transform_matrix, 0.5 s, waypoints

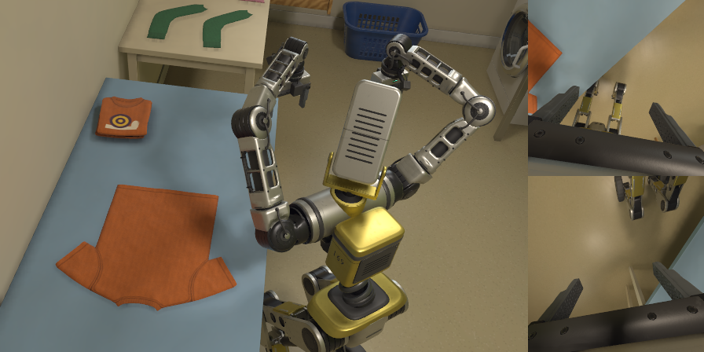R 274 -298 321, 0 0 -100, 0 100 0, 110. L 404 -26 302, 0 0 -100, 0 -100 0, 110. Base. Camera -697 854 1368, 57 -43 -70, -52 -85 10
right matrix: -1.000 0.001 -0.001 0.274 0.001 1.000 0.000 -0.298 0.001 0.000 -1.000 0.321; gripper: 0.110
left matrix: 1.000 0.001 -0.002 0.404 0.001 -1.000 -0.001 -0.026 -0.002 0.001 -1.000 0.302; gripper: 0.110
base: 0.000 0.000 0.000

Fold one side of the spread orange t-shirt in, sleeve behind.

right matrix: -1.000 0.001 0.001 0.273 0.001 1.000 0.000 -0.298 -0.001 0.000 -1.000 0.322
left matrix: 1.000 0.001 -0.001 0.403 0.001 -1.000 -0.001 -0.026 -0.001 0.001 -1.000 0.302
base: 0.042 0.000 0.002
